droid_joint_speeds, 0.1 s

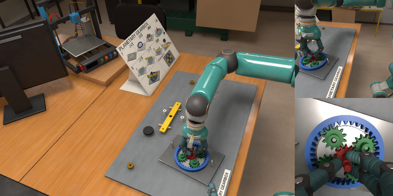R joints 106 52 -66 104 83 -93 81, 510 -80 795, 6 0 -100, 99 -10 6, 4, tips 0 -10 146, 12 11 146, -12 10 147. L joints 42 45 26 125 -58 89 -129, 374 170 958, -4 -96 -26, -100 5 -5, 126, tips 0 75 145, 12 -74 147, -12 -74 147. Torso joints 336. Base. Camera 474 504 1575, 22 -73 -65, -97 -20 -12

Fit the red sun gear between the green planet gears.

[0.01, 0.00, 0.01, 0.00, 0.01, -0.01, 0.00, 0.92, 0.000, -0.015, 0.002, 0.000, 0.015, 0.003, 0.000, 0.014, 0.002, 0.00, 0.00, 0.00, 0.00, 0.00, 0.00, 0.00, 0.00, 0.000, 0.000, 0.000, 0.000, 0.000, 0.000, 0.000, 0.000, 0.000, 0.000, 0.000, 0.000, 0.00]
